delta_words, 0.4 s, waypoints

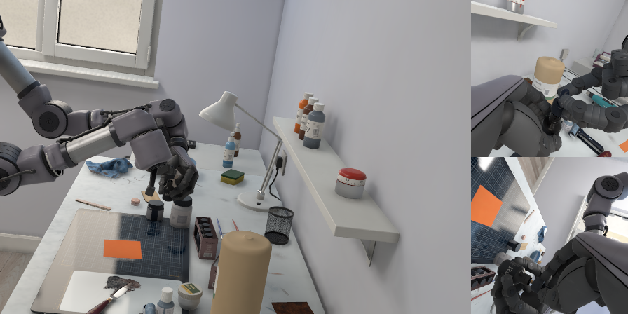R -96 476 1394, 58 40 71, -80 11 59, 7, tips 15 35 124, 22 60 125, 5 55 126, -12 43 56, -28 40 51. L -90 533 1400, -35 65 -67, -89 -1 46, 19, tips 14 -31 124, 22 -64 125, 5 -66 125, -12 -43 56, -28 -40 51. Base. Camera 767, 4 29 96, 99 -15 0

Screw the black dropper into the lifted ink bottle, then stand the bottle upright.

R right 1 away 1 tipaway 0 close 7t503512496i499490496m500498499r500499501l500499501 L right 0 tipaway 0 close 15t505466485i499517494m500517493r500501501l500500500 B500500500
